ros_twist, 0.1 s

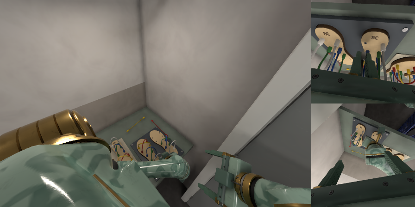R 311 37 305, 18 63 -76, -83 -32 -46, 100. L 307 230 65, 16 55 -82, -96 27 -1, 11. Base. Head 46 39. Camera 91 61 706, 54 56 -63, 72 -70 0

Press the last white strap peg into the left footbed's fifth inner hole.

right_twist: {linear: {x: 0.000, y: 0.000, z: 0.000}, angular: {x: 0.00, y: 0.00, z: 0.00}}
right_gripper: {position: 0.100}
left_twist: {linear: {x: 0.000, y: 0.000, z: 0.000}, angular: {x: 0.00, y: 0.00, z: 0.00}}
left_gripper: {position: 0.000}
cmd_vel: {linear: {x: 0.000, y: 0.000}, angular: {z: 0.00}}
head: {pan: 0.00, tilt: 0.00}
